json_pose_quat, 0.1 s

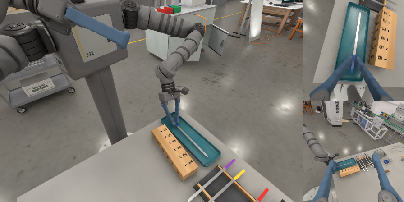R 427 -88 1265, 62 60 -50, 78 -51 36, 124. L 472 104 826, 45 -22 -87, -20 -97 14, 6. Camera 741 -301 1395, -54 51 -67, 72 70 -4
{"right": {"position": [0.427, -0.088, 1.265], "rotation": [0.086, -0.717, -0.485, -0.493], "gripper": 0.124}, "left": {"position": [0.472, 0.104, 0.826], "rotation": [0.095, 0.963, -0.078, 0.240], "gripper": 0.006}}

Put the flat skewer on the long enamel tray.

{"right": {"rotation": [0.087, -0.716, -0.486, -0.494]}, "left": {"position": [0.471, 0.109, 0.824], "rotation": [0.070, 0.965, -0.084, 0.237], "gripper": 0.000}}
